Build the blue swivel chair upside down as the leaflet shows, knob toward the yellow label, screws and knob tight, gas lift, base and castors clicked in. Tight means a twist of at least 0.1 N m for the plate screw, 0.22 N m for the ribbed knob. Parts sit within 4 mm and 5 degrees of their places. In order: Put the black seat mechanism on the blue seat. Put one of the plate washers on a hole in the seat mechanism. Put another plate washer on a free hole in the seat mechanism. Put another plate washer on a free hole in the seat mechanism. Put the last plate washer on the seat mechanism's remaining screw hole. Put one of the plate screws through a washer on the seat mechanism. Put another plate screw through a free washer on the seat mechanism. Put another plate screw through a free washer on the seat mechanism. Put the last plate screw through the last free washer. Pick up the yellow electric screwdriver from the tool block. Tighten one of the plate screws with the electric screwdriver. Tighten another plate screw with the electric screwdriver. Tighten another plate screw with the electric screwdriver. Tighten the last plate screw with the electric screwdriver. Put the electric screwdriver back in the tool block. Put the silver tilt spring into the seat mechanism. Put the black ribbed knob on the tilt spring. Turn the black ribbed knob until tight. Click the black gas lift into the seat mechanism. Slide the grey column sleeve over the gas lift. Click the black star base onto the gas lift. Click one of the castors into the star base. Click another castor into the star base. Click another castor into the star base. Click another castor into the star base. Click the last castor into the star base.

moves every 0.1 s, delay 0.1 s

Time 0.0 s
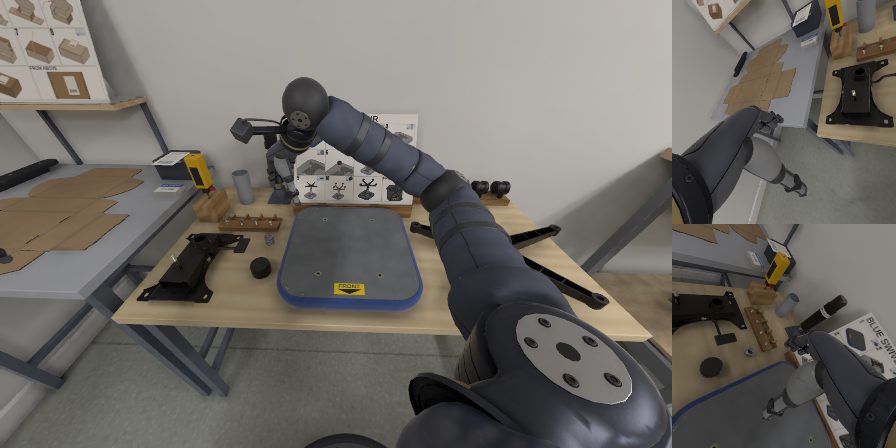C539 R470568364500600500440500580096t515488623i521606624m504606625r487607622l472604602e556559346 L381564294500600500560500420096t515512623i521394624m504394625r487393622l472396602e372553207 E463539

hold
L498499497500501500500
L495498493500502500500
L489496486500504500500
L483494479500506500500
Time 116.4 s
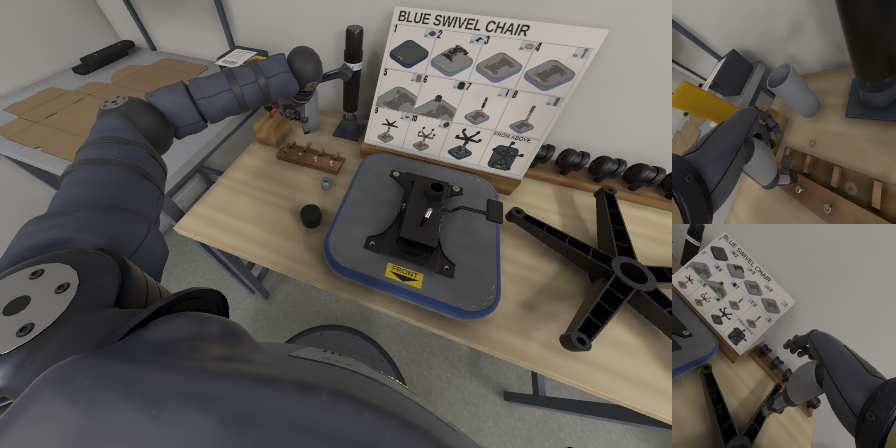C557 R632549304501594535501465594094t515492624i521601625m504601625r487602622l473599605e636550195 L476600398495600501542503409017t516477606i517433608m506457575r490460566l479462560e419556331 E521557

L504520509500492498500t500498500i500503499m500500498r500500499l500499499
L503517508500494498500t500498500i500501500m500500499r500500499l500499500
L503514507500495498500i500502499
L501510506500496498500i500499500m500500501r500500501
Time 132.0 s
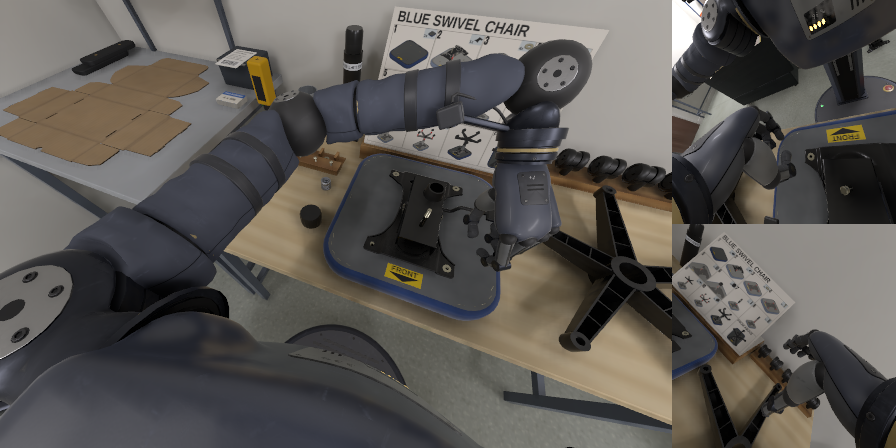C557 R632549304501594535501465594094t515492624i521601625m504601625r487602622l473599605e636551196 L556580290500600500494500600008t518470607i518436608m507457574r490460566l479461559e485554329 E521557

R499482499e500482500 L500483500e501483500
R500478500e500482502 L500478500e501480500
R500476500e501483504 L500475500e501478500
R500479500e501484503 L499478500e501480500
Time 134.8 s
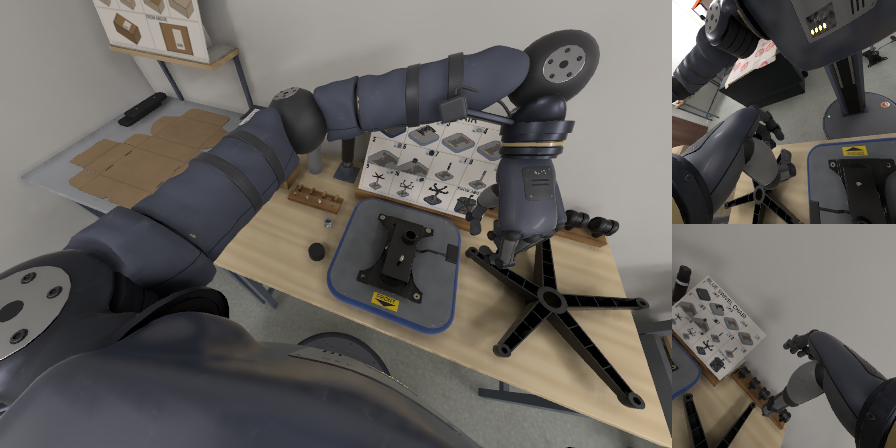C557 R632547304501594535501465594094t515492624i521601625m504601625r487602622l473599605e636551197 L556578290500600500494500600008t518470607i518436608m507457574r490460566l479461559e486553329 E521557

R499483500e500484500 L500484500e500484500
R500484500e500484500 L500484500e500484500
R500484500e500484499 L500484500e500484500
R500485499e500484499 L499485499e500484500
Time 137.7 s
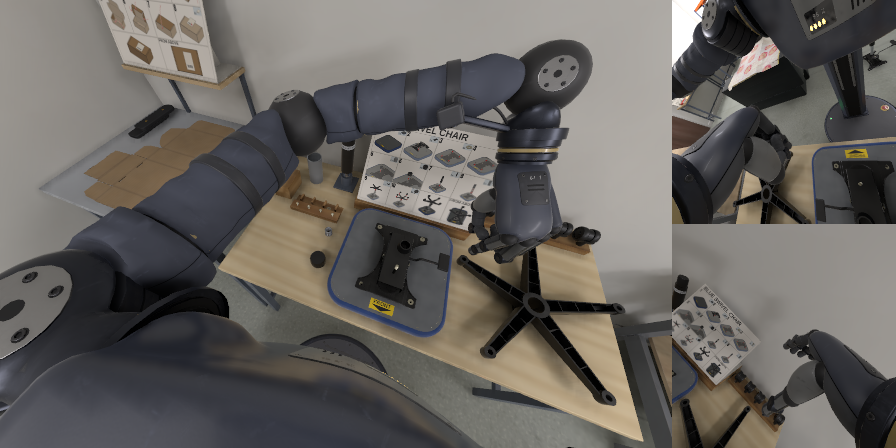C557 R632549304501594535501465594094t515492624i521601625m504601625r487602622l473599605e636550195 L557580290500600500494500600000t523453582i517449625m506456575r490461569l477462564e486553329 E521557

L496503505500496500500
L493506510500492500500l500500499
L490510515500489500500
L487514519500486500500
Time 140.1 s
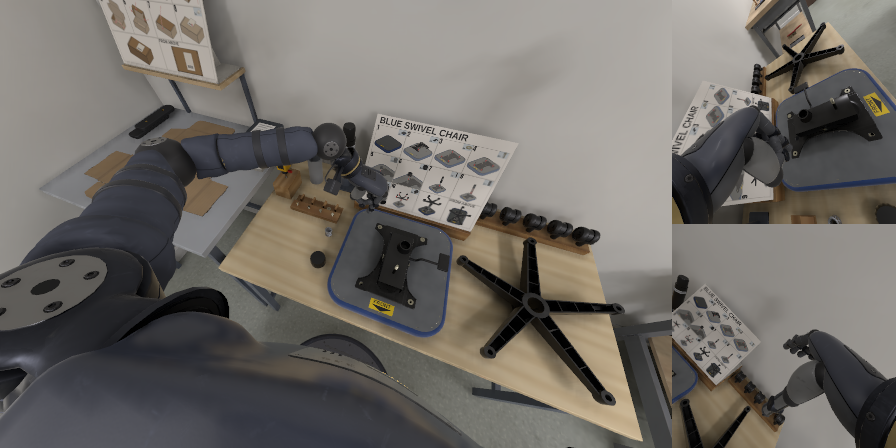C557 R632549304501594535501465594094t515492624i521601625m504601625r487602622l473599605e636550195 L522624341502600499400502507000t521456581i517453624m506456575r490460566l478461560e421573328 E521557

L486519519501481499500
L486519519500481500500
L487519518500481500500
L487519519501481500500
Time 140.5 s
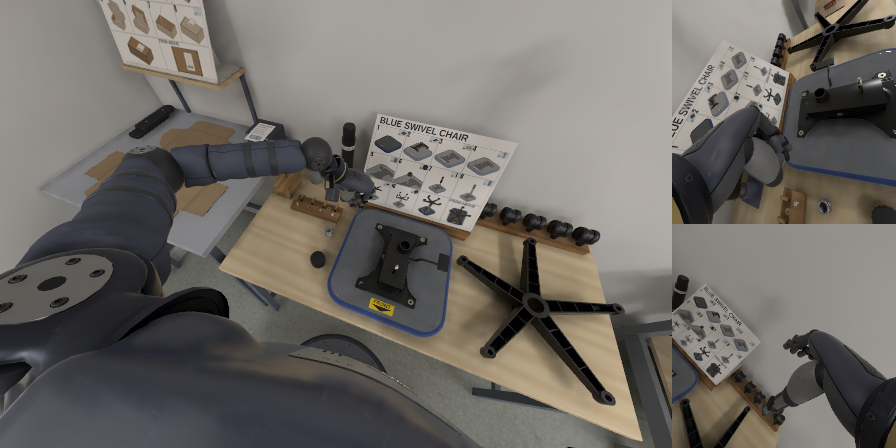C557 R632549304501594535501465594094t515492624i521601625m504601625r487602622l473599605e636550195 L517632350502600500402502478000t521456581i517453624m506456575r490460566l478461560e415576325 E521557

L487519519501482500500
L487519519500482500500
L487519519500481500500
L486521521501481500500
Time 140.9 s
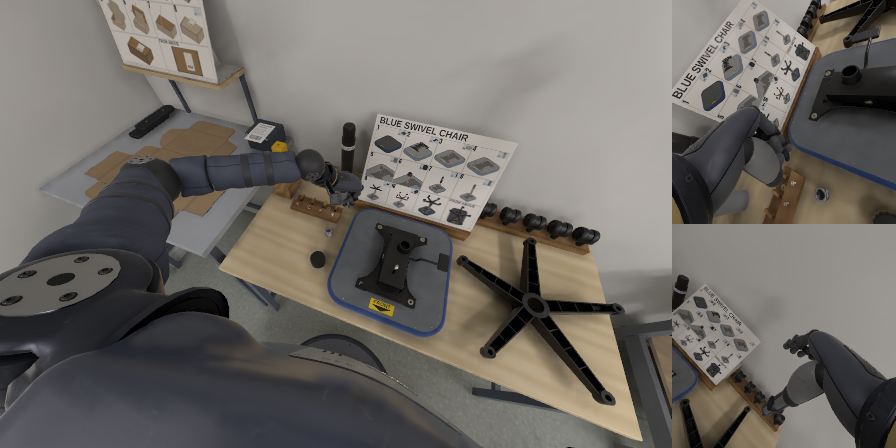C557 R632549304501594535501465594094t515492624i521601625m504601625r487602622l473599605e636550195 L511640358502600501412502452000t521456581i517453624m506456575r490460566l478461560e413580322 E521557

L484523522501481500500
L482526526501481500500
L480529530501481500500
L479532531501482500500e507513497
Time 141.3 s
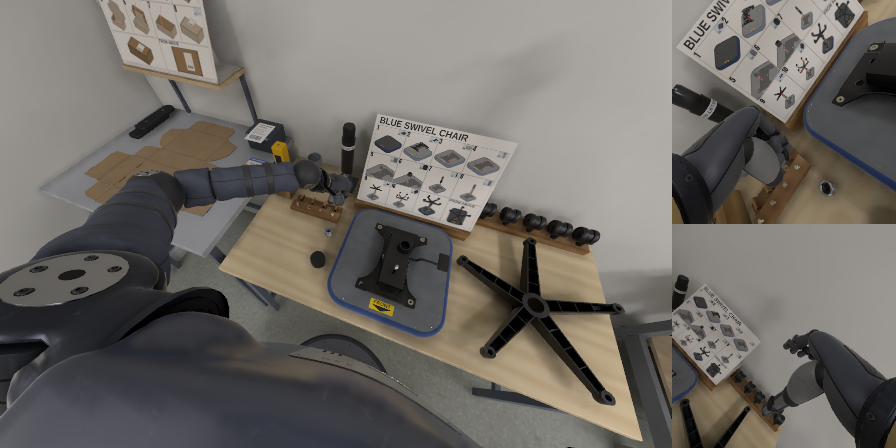C557 R632549304501594535501465594094t515492624i521601625m504601625r487602622l473599605e636550195 L504650368502600502430503429000t521456581i517453624m506456575r490460566l478461560e413585319 E521557

L479533531501483500500
L483531527500486500500
L487527521500489500500
L492519513501493500500
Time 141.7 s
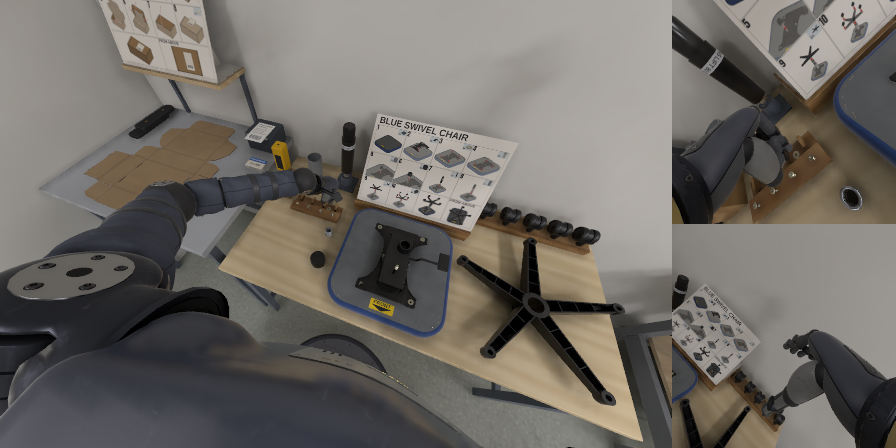C557 R632549304501594535501465594094t515492624i521601625m504601625r487602622l473599605e636550195 L495664381502600502449503414000t521456581i517453624m506456575r490460566l478461560e417591318 E521557

L495512506
L498506502501499500500
hold
hold
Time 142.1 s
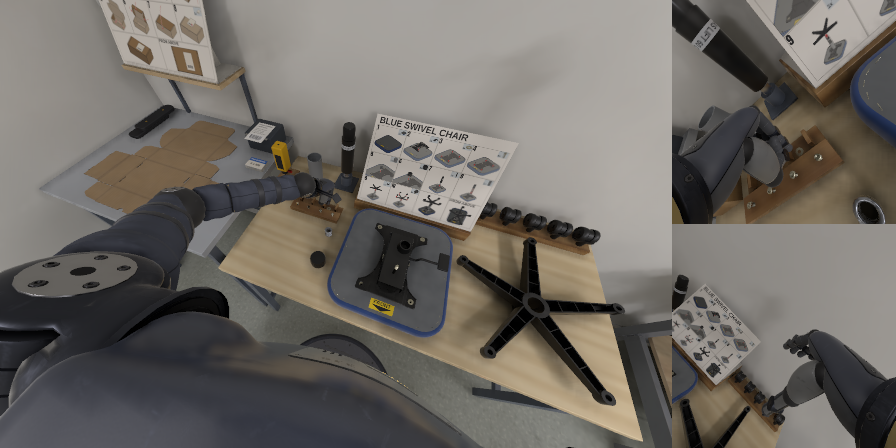C557 R632549304501594535501465594094t515492624i521601625m504601625r487602622l473599605e636550195 L493670385502600503455503411000t521456581i517453624m506456575r490460566l478461560e420594317 E521557

hold
hold
L500505500
L500511500
L500516500
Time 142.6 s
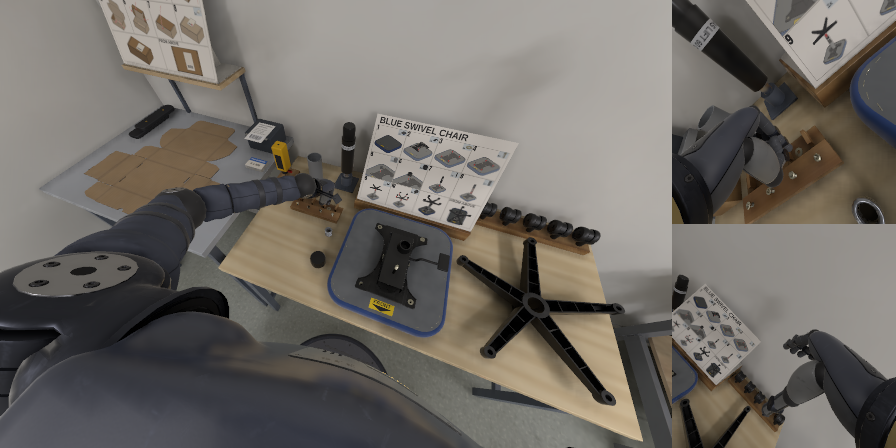C557 R632549304501594535501465594094t515492624i521601625m504601625r487602622l473599605e636550195 L493671385502600503455504411000t521456581i517453624m506456575r490460566l478461560e420595317 E521557

L499517500
L500513500
L500507500
L500503500
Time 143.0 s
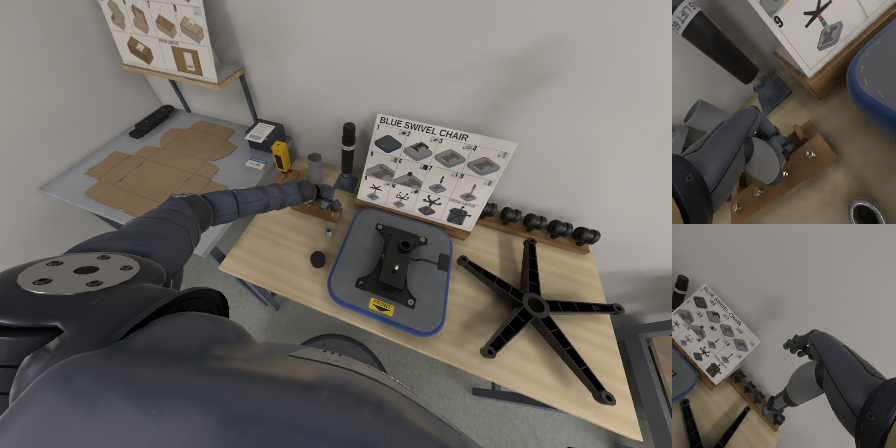C557 R632549304501594535501465594094t515492624i521601625m504601625r487602622l473599605e636550195 L493678385502600503455504411000t521456581i517453624m506456575r490460566l478461560e423597316 E521557

hold
Li500498501
hold
hold
L499502499i499497501
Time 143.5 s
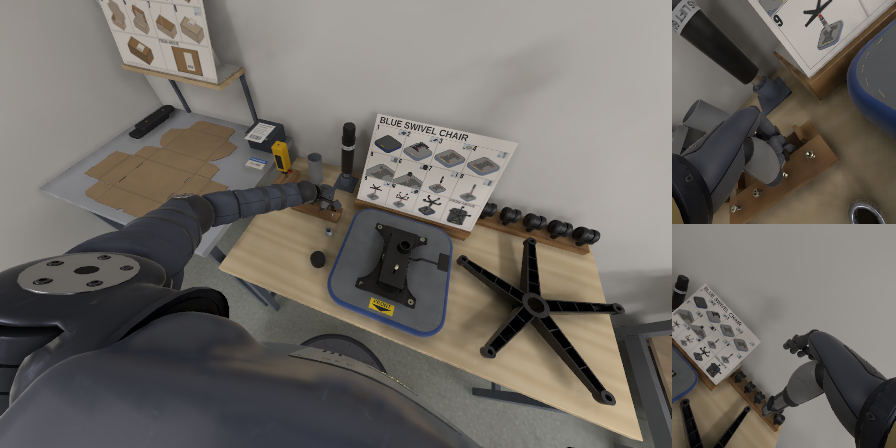C557 R632549304501594535501465594094t515492624i521601625m504601625r487602622l473599605e636550195 L493678385502600504455504411000t521456581i518453624m506456575r490460566l478461560e423598317 E521557

L500501499
L504501502
L507501506
L510501508
L510500508
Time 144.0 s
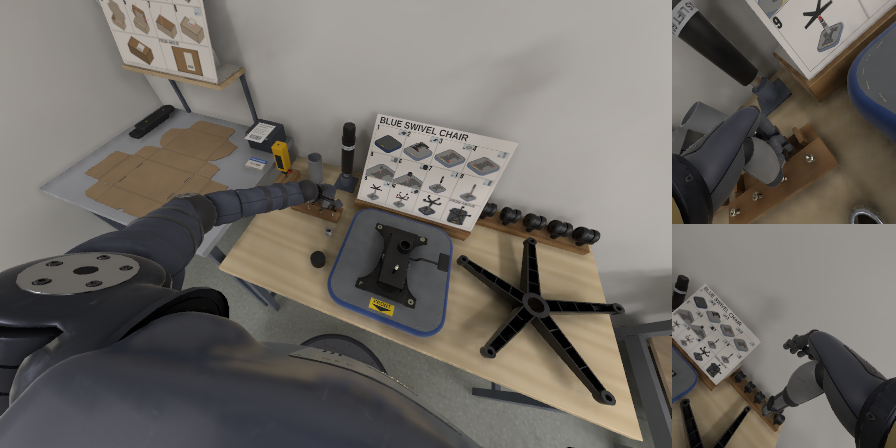C557 R632549304501594535501465594094t515492624i521601625m504601625r487602622l473599605e636550195 L494678386502600503455504411000t521456581i517452625m506456575r490460566l478461560e425598317 E521557

L510500508
L509500507
L505499504i500501500
hold
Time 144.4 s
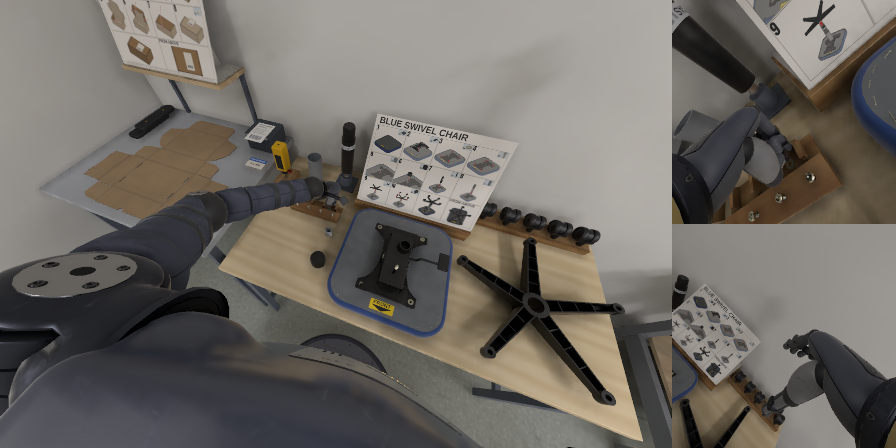C557 R632549304501594535501465594094t515492624i521601625m504601625r487602622l473599605e636550195 L499678389502600503455503411000t521456581i517451625m506456575r490460566l478461560e430598319 E521557

L499494500
L498490499e494493503
L495488496
L491489492
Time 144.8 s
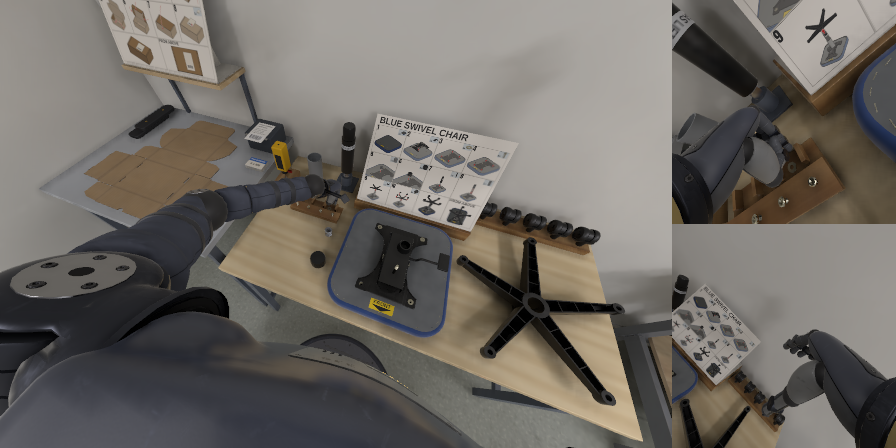C557 R632549304501594535501465594094t515492624i521601625m504601625r487602622l473599605e636550195 L499676390502600503455504411000t521456581i517452625m506456575r490460566l478461560e429597319 E521557

L489490491
L489491492
L493494495
hold
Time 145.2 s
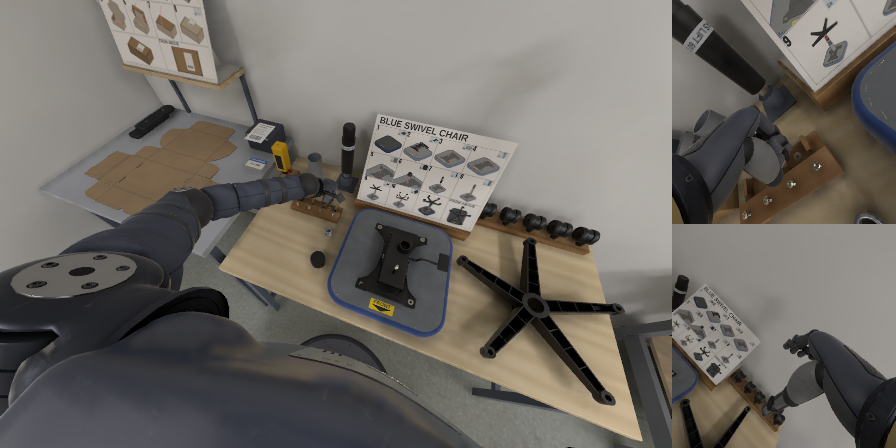C557 R632549304501594535501465594094t515492624i521601625m504601625r487602622l473599605e636550195 L495671386502600503455504411000t521456581i517452625m506456575r490460566l478461560e422595318 E521557

hold
hold
hold
hold
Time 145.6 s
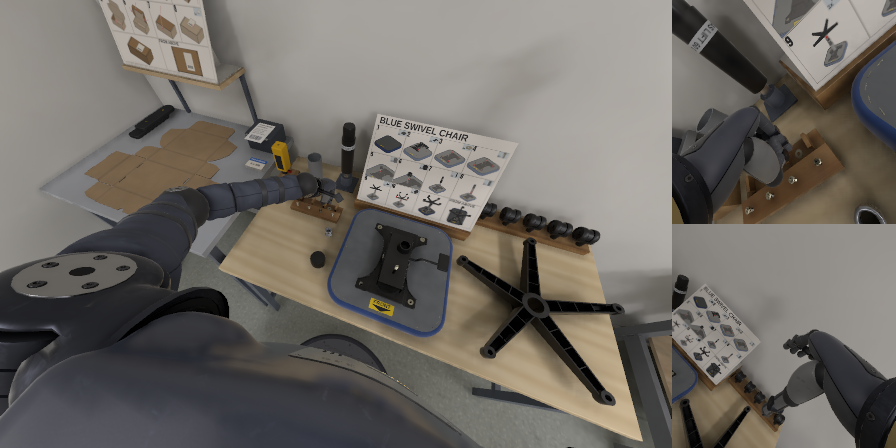C557 R632549304501594535501465594094t515492624i521601625m504601625r487602622l473599605e636550195 L494671386502600503455504411000t521456581i517452625m506456575r490460566l478461560e421594318 E521557

L499504498
L498509497
L498515498
L499517500
L500513500
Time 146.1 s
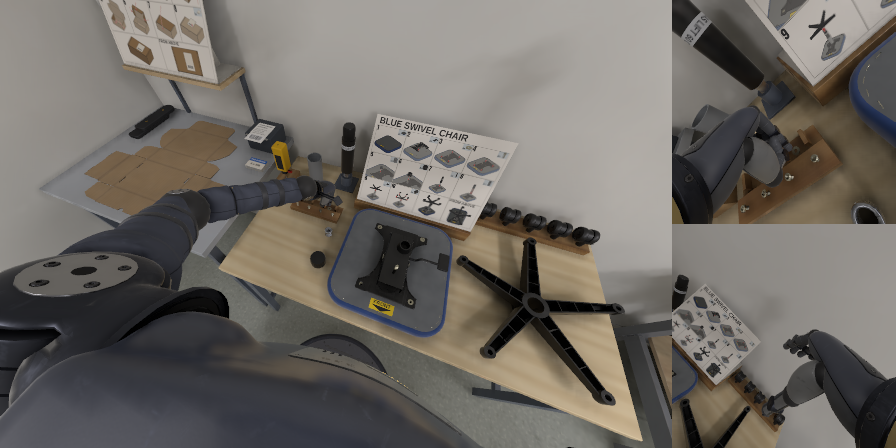C557 R632549304501594535501465594094t515492624i521601625m504601625r487602622l473599605e636550195 L493674385502600503455504411000t521456581i517452625m506456575r490460566l478461560e422596317 E521557

L500507500
hold
L501501501
L502501505
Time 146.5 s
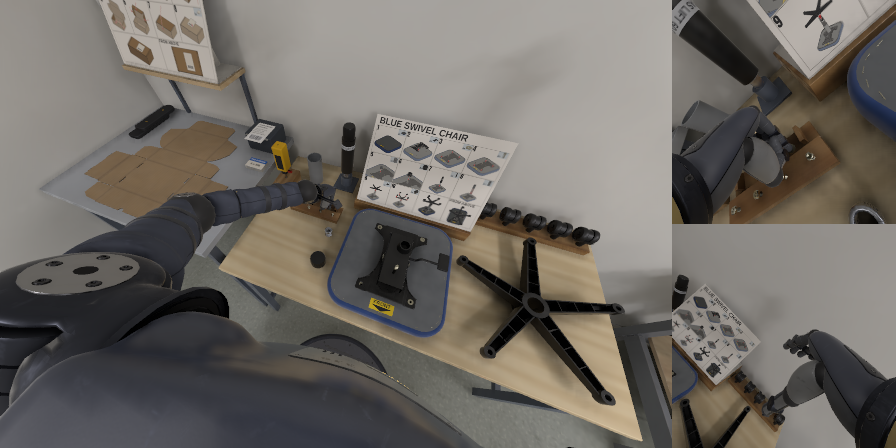C557 R632549304501594535501465594094t515492624i521601625m504601625r487602622l473599605e636550195 L493678385502600503455504411000t521456581i517453624m506456575r490460566l478461560e423597317 E521557

L504501509
L504501511i500499500
L504501512
L504499511i500501500
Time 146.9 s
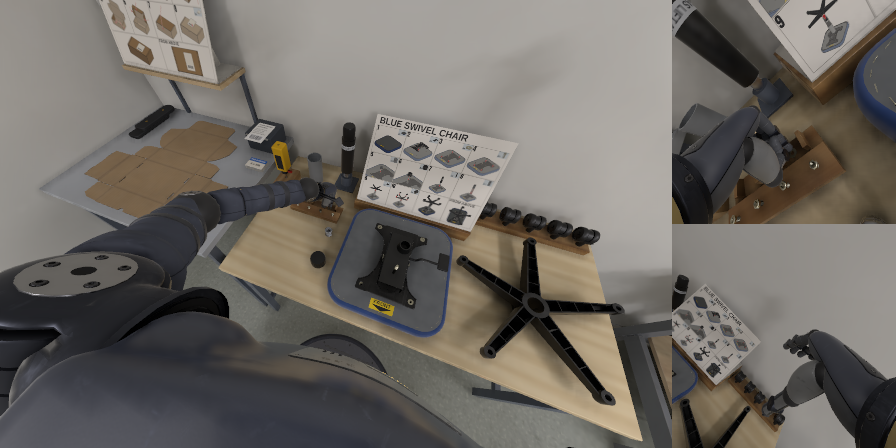C557 R632549304501594535501465594094t515492624i521601625m504601625r487602622l473599605e636550195 L495678389502600503455504411000t521456581i517453624m506456575r490460566l478461560e427597318 E521557

L504499510i500499501
L502500506
L501499502i500499500
L499494500
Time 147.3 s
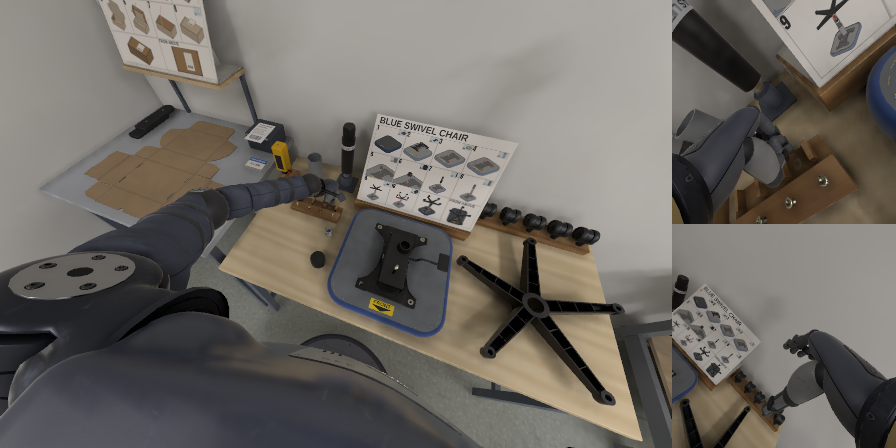C557 R632549304501594535501465594094t515492624i521601625m504601625r487602622l473599605e636550195 L496678392502600503455503411000t521456581i518453624m506456575r490460566l478461560e431597320 E521557

L499489499
L497488494
L496489489i500498501
L495490487
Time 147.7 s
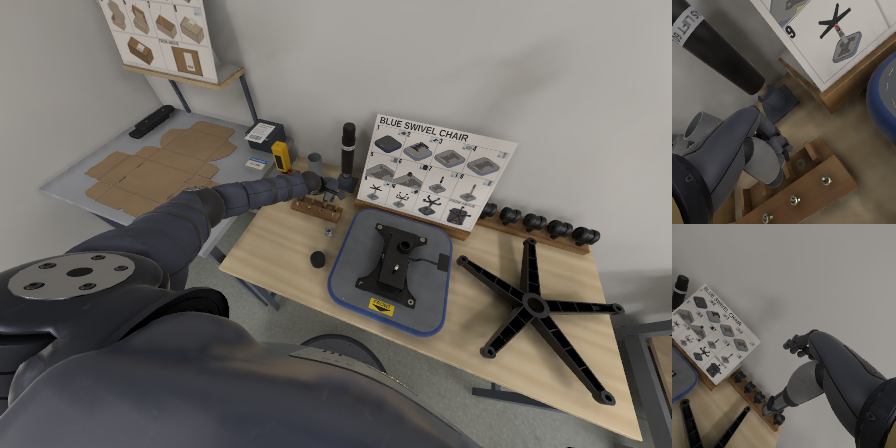C557 R632549304501594535501465594094t515492624i521601625m504601625r487602622l473599605e636550195 L496674391502600503455504411000t521456581i518454624m506456575r490460566l478461560e428596320 E521557

L495490487e486494499
L497494492
hold
hold
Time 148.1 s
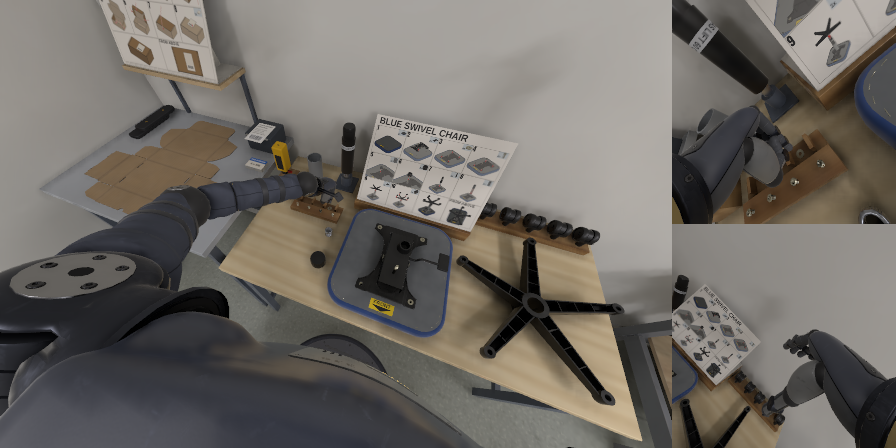C557 R632549304501594535501465594094t515492624i521601625m504601625r487602622l473599605e636550195 L494671387502600504455504411000t521456581i518452625m506456575r490460566l478461560e422594319 E521557

hold
hold
hold
L503504491
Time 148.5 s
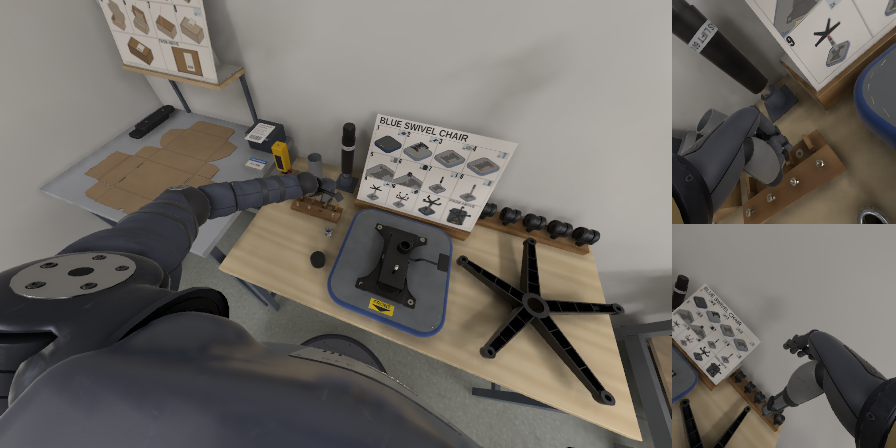C557 R632549304501594535501465594094t515492624i521601625m504601625r487602622l473599605e636550195 L494671387502600503455504411000t521456581i518452625m506456575r490460566l478461560e422594319 E521557

L505509484
L504514488
L501517496
L500514500
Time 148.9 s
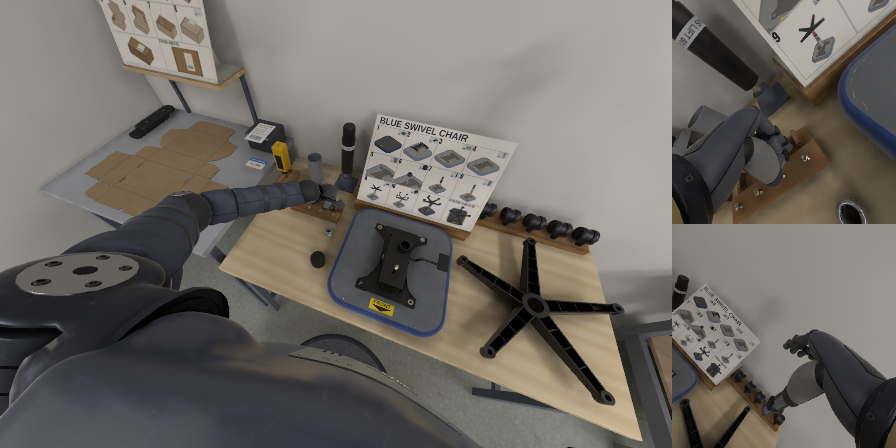C557 R632549304501594535501465594094t515492624i521601625m504601625r487602622l473599605e636550195 L496675382502600503455504411000t521456581i518452625m506456575r490460566l478461560e422596317 E521557

L500508501
L500503500
L499501500
L496501502i499500500
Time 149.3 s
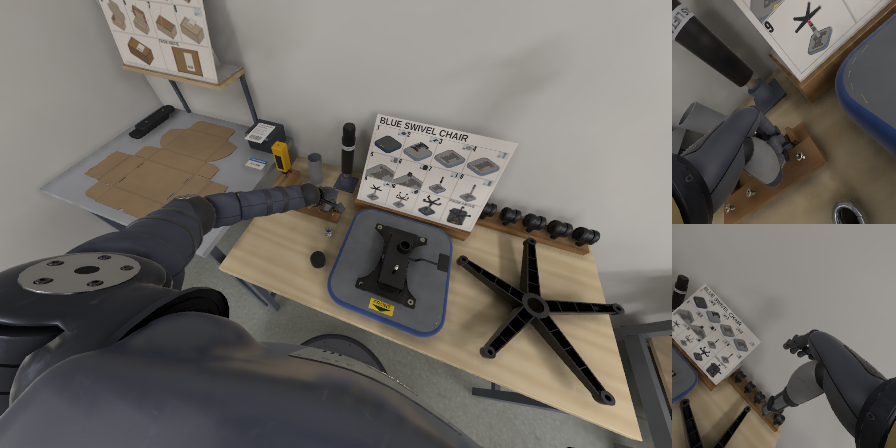C557 R632549304501594535501465594094t515492624i521601625m504601625r487602622l473599605e636550195 L495678383502600503455504411000t521456581i518452625m506456575r490460566l478461560e424598316 E521557

L494501504
L493501505
L493501505
L495500503
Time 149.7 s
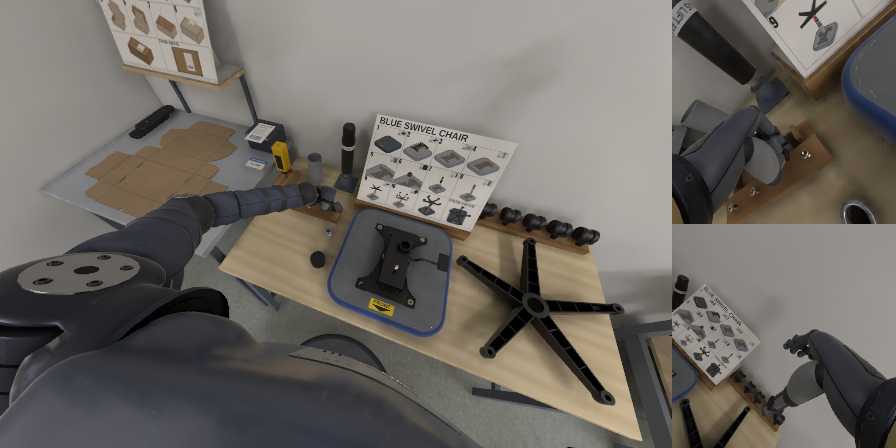C557 R632549304501594535501465594094t515492624i521601625m504601625r487602622l473599605e636550195 L493678384502600503455504411000t521456581i517453624m506456575r490460566l478461560e423598316 E521557

Li499499500
L500495500i499499500
L501488501
L502482506i500498501
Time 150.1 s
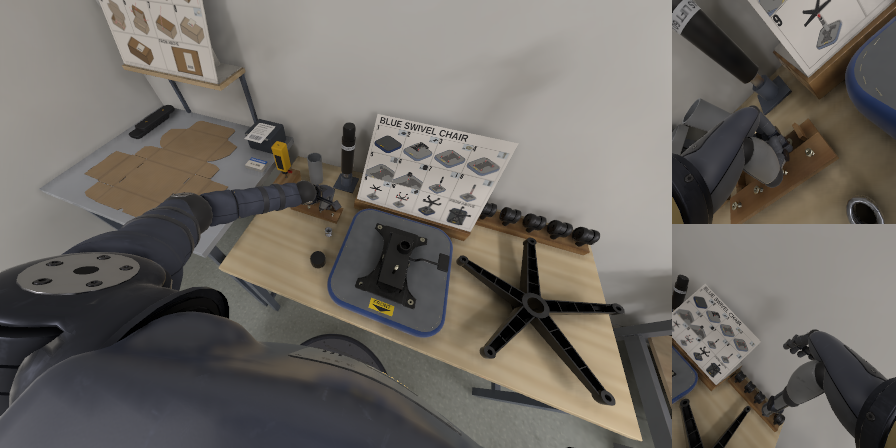C557 R632549304501594535501465594094t515492624i521601625m504601625r487602622l473599605e636550195 L492677384502600503455504411000t521456581i517454624m506456575r490460566l478461560e422597316 E521557

L503481510i500498501
L502488508
L501496503
hold
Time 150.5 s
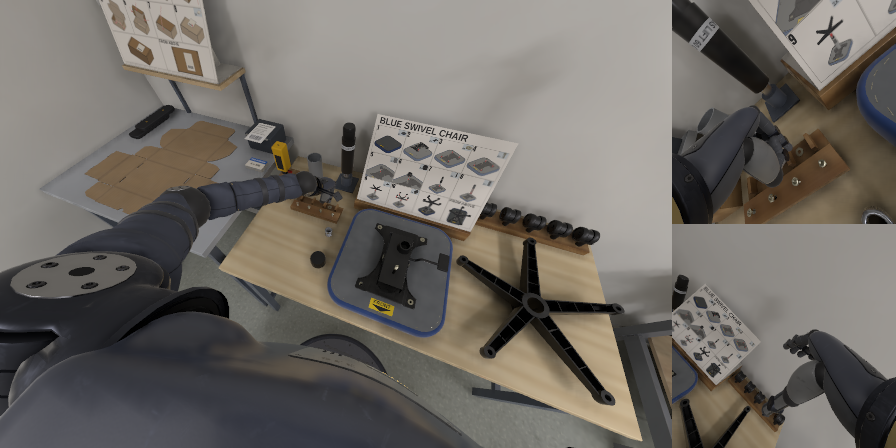C557 R632549304501594535501465594094t515492624i521601625m504601625r487602622l473599605e636550195 L493671387502600503455504411000t521456581i517452625m506456575r490460566l478461560e422594318 E521557

hold
hold
L496503493
L493508488499500501500
L494514491
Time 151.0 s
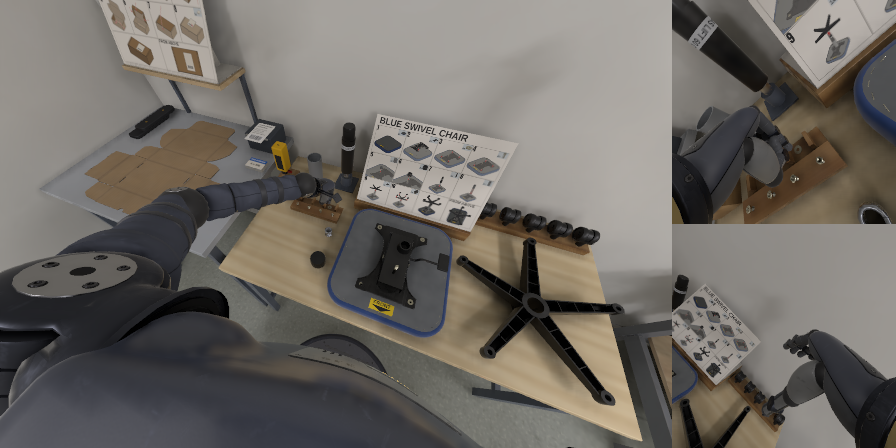C557 R632549304501594535501465594094t515492624i521601625m504601625r487602622l473599605e636550195 L492672385501600503455503411000t521456581i517452625m506456575r490460566l478461560e421594318 E521557

L498517497
L500514499
L500508500
L500503500
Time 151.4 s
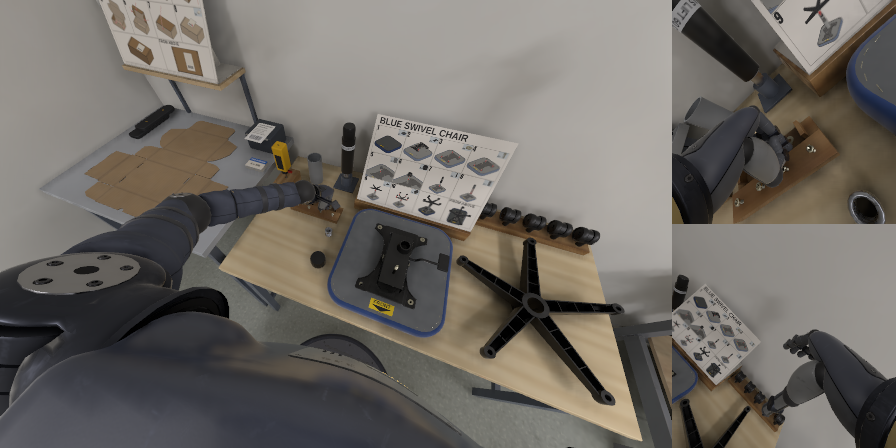C557 R632549304501594535501465594094t515492624i521601625m504601625r487602622l473599605e636550195 L491678384501600502455502411000t521456581i517452625m506456575r490460566l478461560e421597316 E521557

L500501501e501498502
L503501504e504498504
L505500507e508499504
L507500509i499499500e510500504
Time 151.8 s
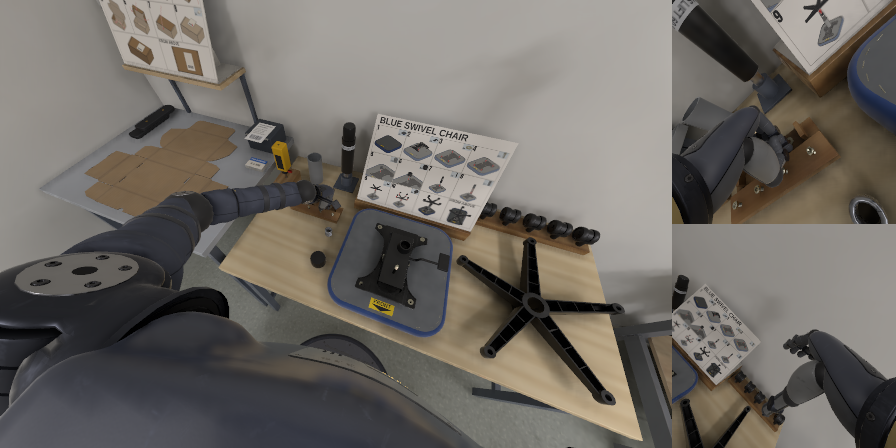C557 R632549304501594535501465594094t515492624i521601625m504601625r487602622l473599605e636550195 L492678385501600502455503411000t521456581i518453624m506456575r490460566l478461560e423596317 E521557

L507500509e510500504
L507500508e510500504
L505500509i500501500e510499504
L503500505i500501500
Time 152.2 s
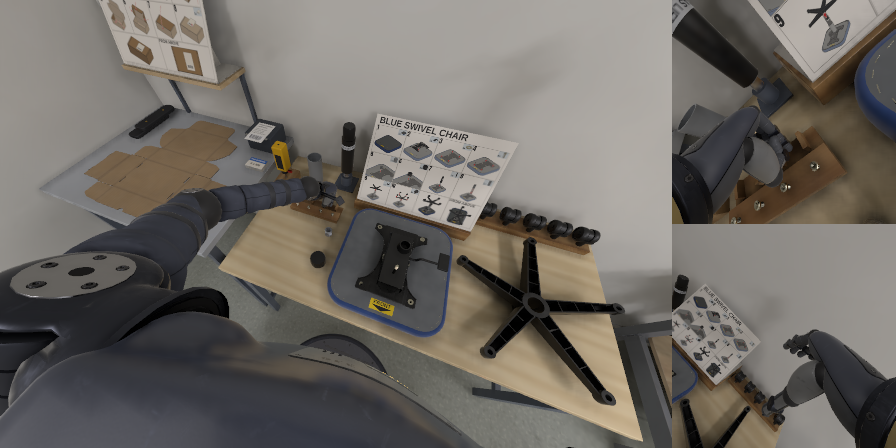C557 R632549304501594535501465594094t515492624i521601625m504601625r487602622l473599605e636550195 L495678389501600502455502411000t521456581i517453624m506456575r490460566l478461560e427596319 E521557

L501499501
L500494500i500498501
L500488501
L503483505
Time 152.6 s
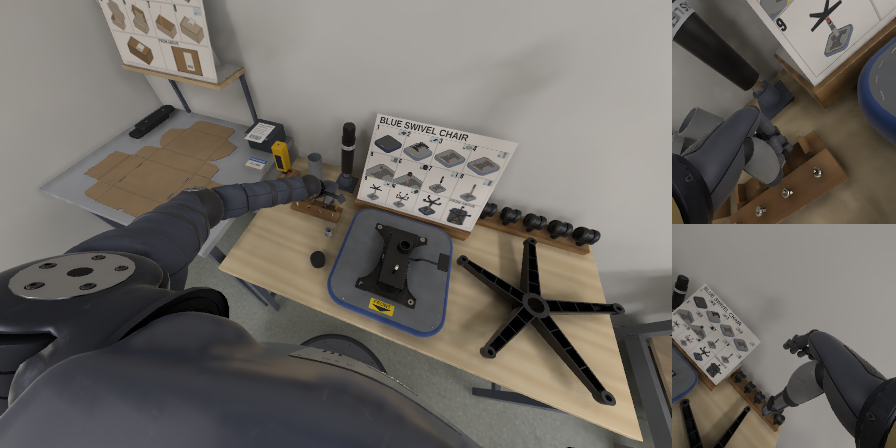C557 R632549304501594535501465594094t515492624i521601625m504601625r487602622l473599605e636550195 L495676390501600502455502411000t521456581i517453624m506456575r490460566l478461560e428596320 E521557

L506482508
L505488506
L503495503
hold
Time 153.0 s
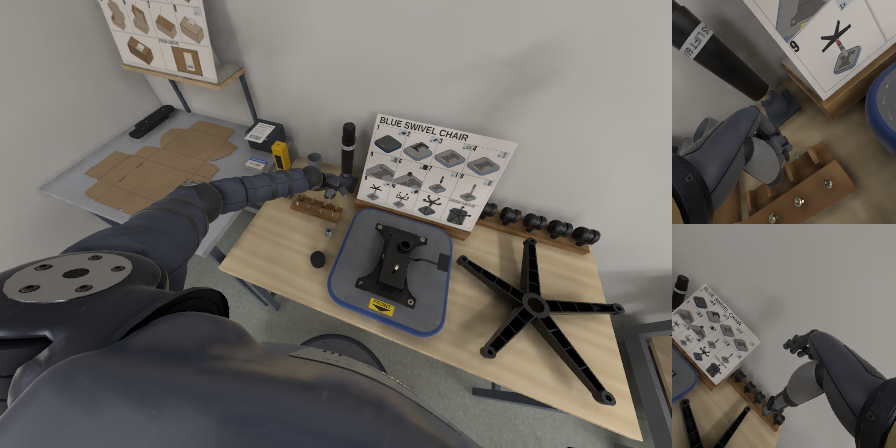C557 R632549304501594535501465594094t515492624i521601625m504601625r487602622l473599605e636550195 L497671392501600502455502411000t521456581i518453624m506456575r490460566l478461560e428593321 E521557

hold
hold
L489505503501500499500
L480510506
L483515505
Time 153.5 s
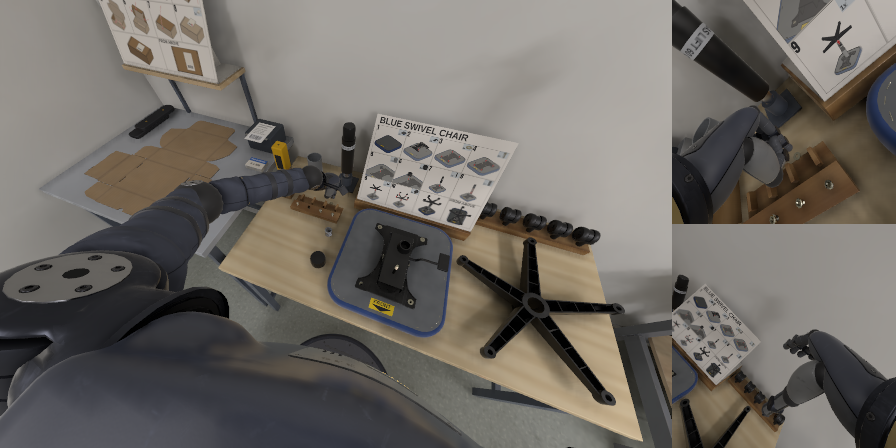C557 R632549304501594535501465594094t515492624i521601625m504601625r487602622l473599605e636550195 L496671393501600503455503411000t521456581i518453624m506456575r490460566l478461560e427593321 E521557

L494517502
L500514499
L501508499
L500503500
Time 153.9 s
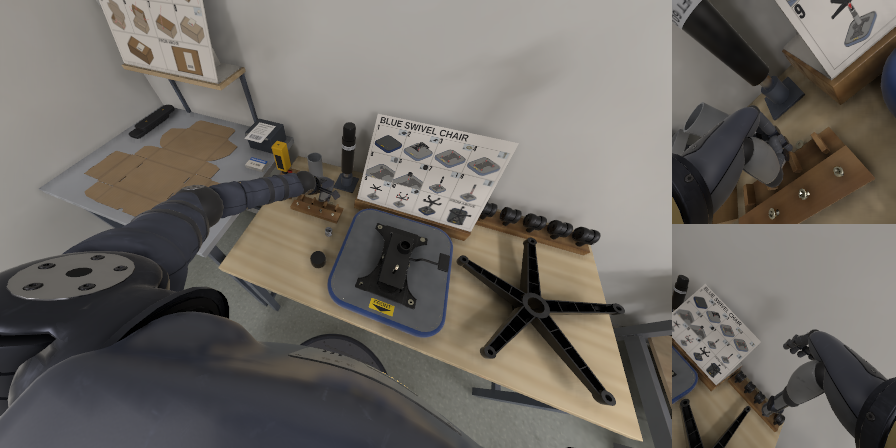C557 R632549304501594535501465594094t515492624i521601625m504601625r487602622l473599605e636550195 L492678394502600503455503411000t521456581i518453624m506456575r490460566l478461560e428595320 E521557

L501501499
L504500497
L507499495
L509499494
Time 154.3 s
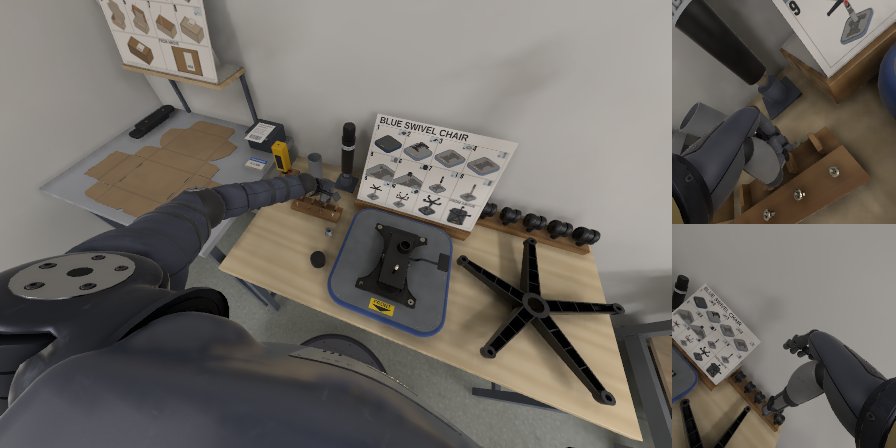C557 R632549304501594535501465594094t515492624i521601625m504601625r487602622l473599605e636550195 L493679393502600503455504411000t521456581i518453624m506456575r490460566l478461560e429596320 E521557

L509500494
L509500493
L508500493e502500500
L505501496e501499501
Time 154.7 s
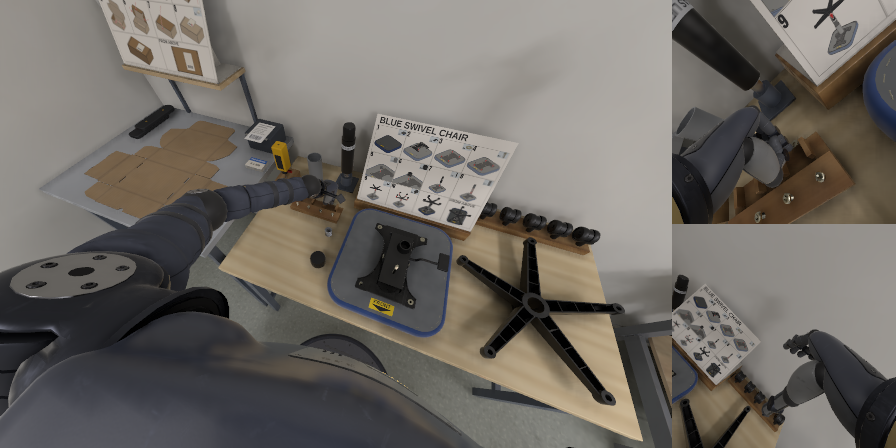C557 R632549304501594535501465594094t515492624i521601625m504601625r487602622l473599605e636550195 L496678391502600503455504411000t521456581i518452625m506456575r490460566l478461560e429597319 E521557

L502500498
L500495499i499500500
L499489501
L503483506
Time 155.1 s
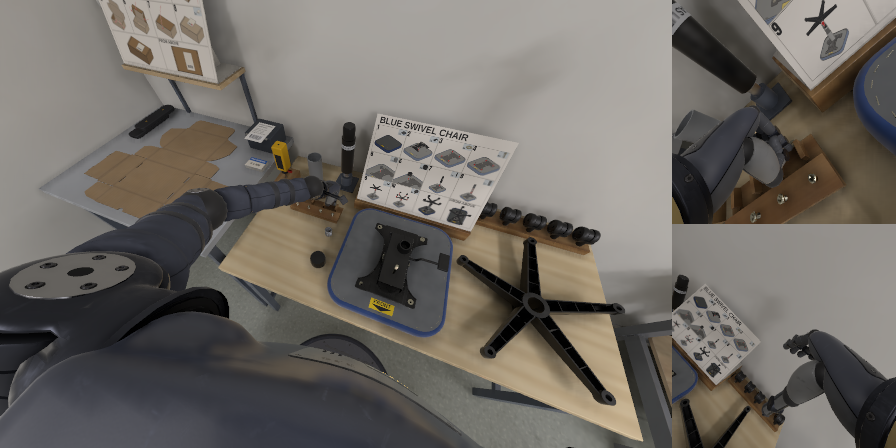C557 R632549304501594535501465594094t515492624i521601625m504601625r487602622l473599605e636550195 L498677390502600503455504411000t521456581i517452624m506456575r490460566l478461560e429597320 E521557

L507481508
L506487506
hold
hold
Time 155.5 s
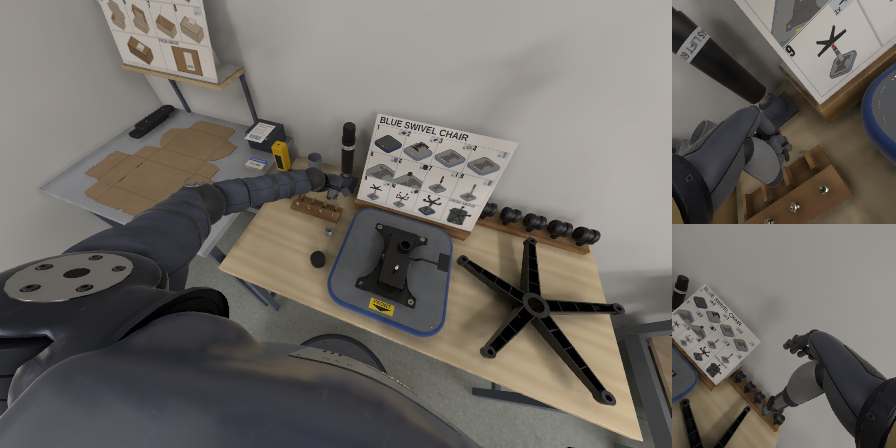C557 R632549304501594535501465594094t515492624i521601625m504601625r487602622l473599605e636550195 L500671392502600503455504411000t521456581i517452625m506456575r490460566l478461560e429594321 E521557

hold
hold
hold
L493504493
